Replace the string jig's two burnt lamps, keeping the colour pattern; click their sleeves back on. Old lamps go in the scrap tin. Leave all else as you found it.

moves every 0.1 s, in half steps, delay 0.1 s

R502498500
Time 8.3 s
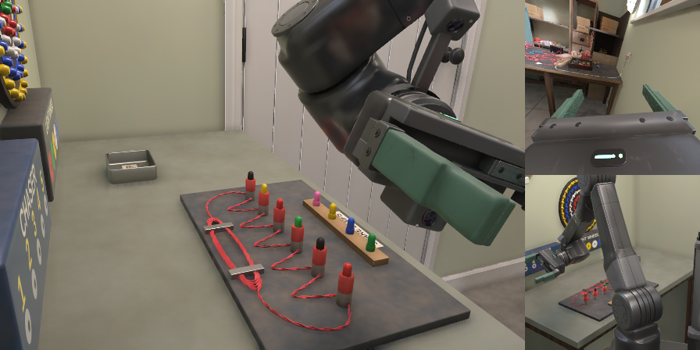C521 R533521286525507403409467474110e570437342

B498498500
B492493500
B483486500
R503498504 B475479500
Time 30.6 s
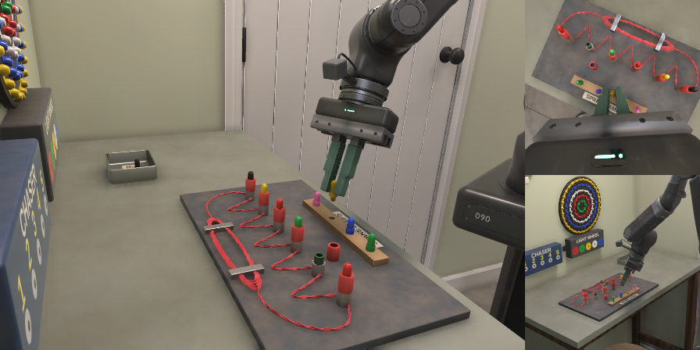C521 R523557385474591467421500561011e594430414

R475500402498492500500
R478502406498494500500
R484510425498496502500
R489520448500496502500
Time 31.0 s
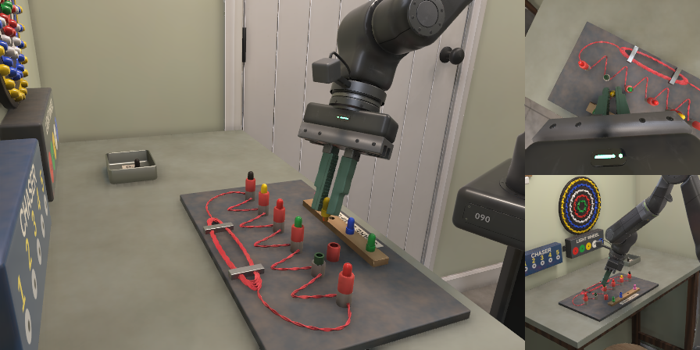C521 R517557364476591465418500557011e590435404

R493524475
R499524492
R502514500
hold
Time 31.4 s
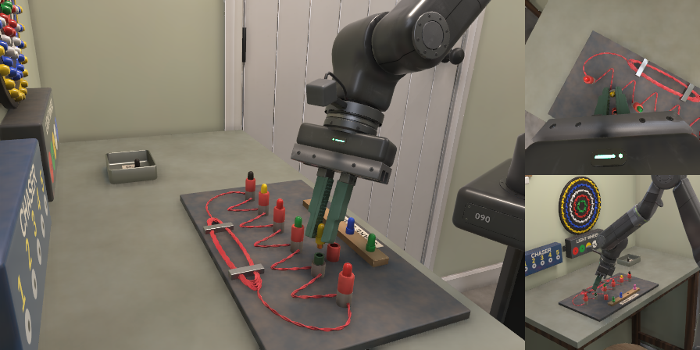C521 R516562359476591465417500556011e586438400

R502498502
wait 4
R500500502
hold
hold
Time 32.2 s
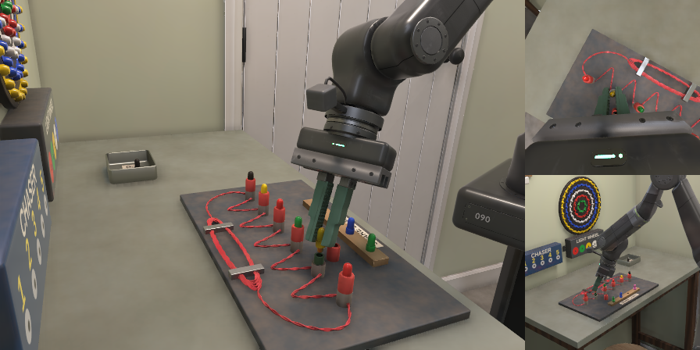C521 R516563359476591465417500556011e586438400

R502498500
hold
R502502500
R502510500
R502512502
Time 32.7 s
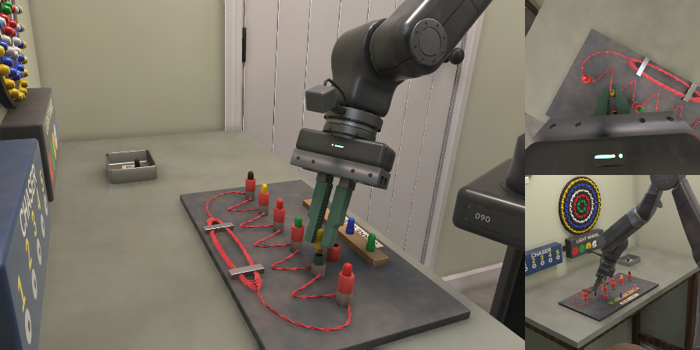C521 R516564359476591465417500556011e585438400

hold
hold
hold
R502502500
R502508500
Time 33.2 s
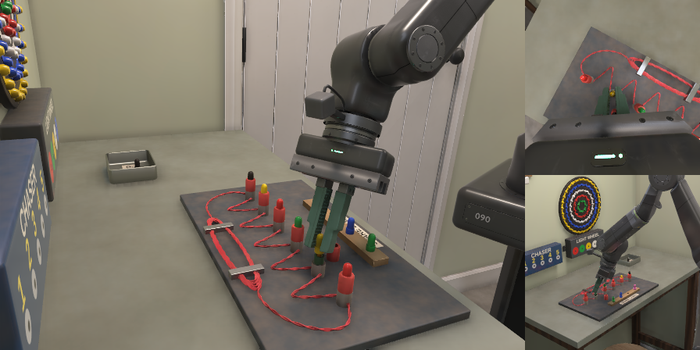C521 R516565359476590465417500556010e585439400

R502512500
R500512500500500498500
R500516498502500498500
R498522498
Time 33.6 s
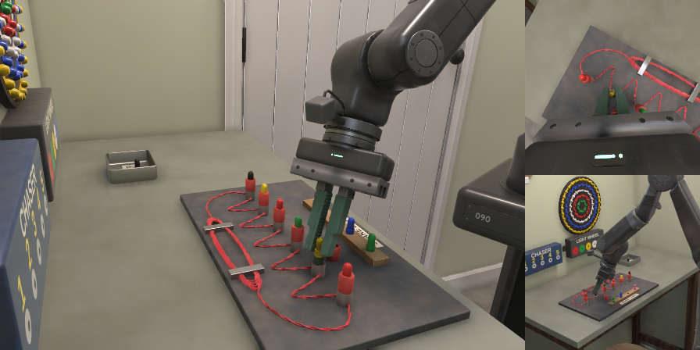C521 R516566359476591465417500556010e584440399

hold
hold
R500512500
R502504500500500498500
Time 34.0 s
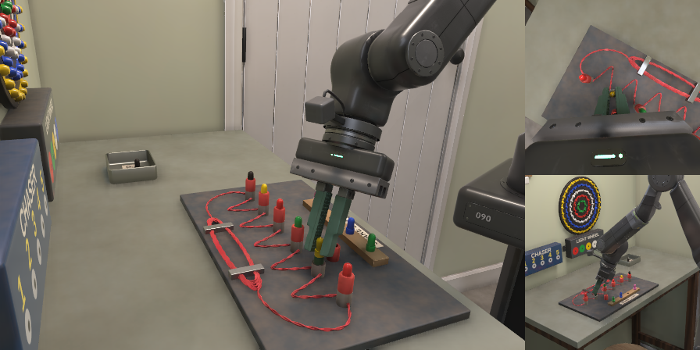C521 R516566359476591465417500556011e584440399

R502498502500500500500
R502494502
R502492502
hold
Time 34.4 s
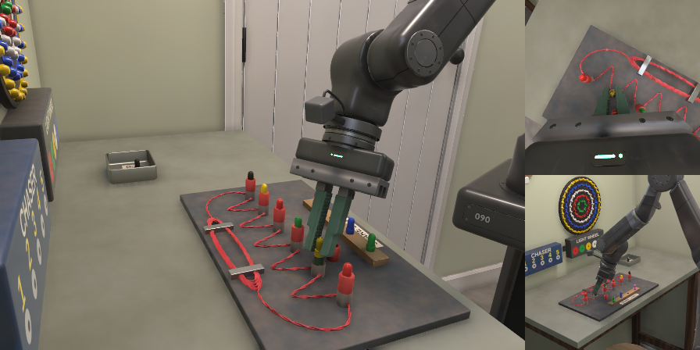C521 R516566359476591465417500556011e584439399

hold
R502496502
R502498502500500500519
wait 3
R502498500
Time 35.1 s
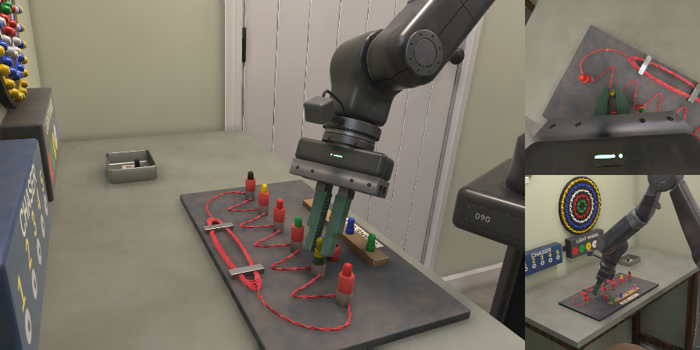C521 R516566359476591465417500556028e584439399

hold
R502500502
R509498511
R515496520
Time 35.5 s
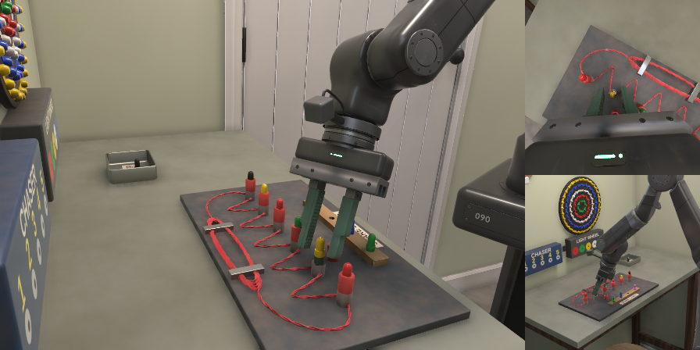C521 R516566360477591465417500556030e585439400

R525492536500500500503
R532492549
R530492544
R522494529
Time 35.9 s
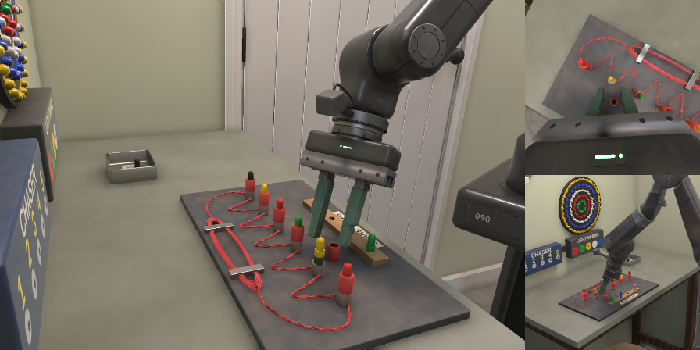C521 R521564368477591465417500556030e588435405

R512498514500500500503
hold
hold
hold
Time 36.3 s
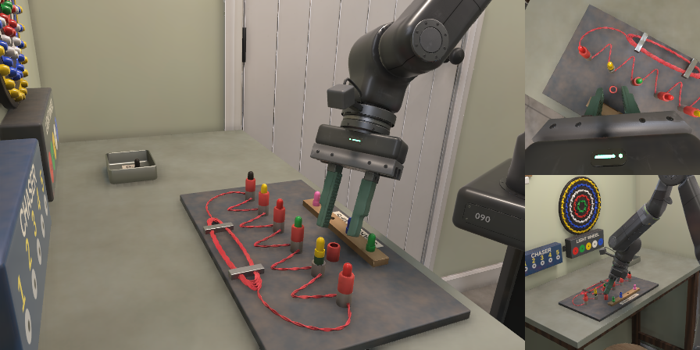C521 R523564370477591465417500556033e589435406

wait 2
R500506498
R498516498
R497528496
R495532493
